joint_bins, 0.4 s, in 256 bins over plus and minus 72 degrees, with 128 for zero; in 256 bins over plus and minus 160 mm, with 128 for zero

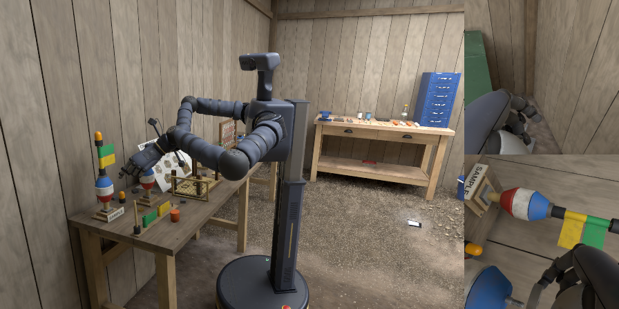R joints 98 8 -116 98 -147 92 -131, 603 -63 1007, 43 -75 -51, 86 50 0, 18, tips 15 24 124, 15 69 125, 7 45 63, -10 43 56, -22 42 51. L joints 72 57 -71 116 33 -80 127, 616 253 1057, 53 -37 -77, -57 -82 0, 49, tips 15 -3 124, 15 -90 125, 6 -44 74, -10 -40 66, -21 -39 59. Torso joints 715. Base. Camera 376 1264 1428, -14 -95 -29, -99 14 2

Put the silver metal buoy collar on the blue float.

128 133 125 128 126 123 128 7 128 128 128 128 128 128 128 128 128 128 128 128 128 128 128 128 128 128 128 128 128 128 130 128 128 128 128 128 128 128 128 128 128 128 128 128 128 128 128 128 128 128
